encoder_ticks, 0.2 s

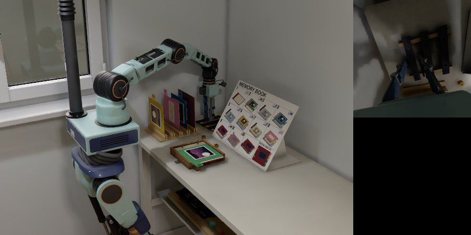R joints -18 73 13 46 -15 62 25, 652 265 31, 0 -1 -100, 7 -100 1, 38. Torso joints 399. Base. Camera -586 -1681 954, 44 82 -37, 88 -48 -1
1843,2881,2200,2571,1880,2756,2333,38,399,0,0,2048

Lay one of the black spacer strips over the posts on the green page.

1843,2882,2200,2570,1880,2757,2333,0,399,0,0,2048
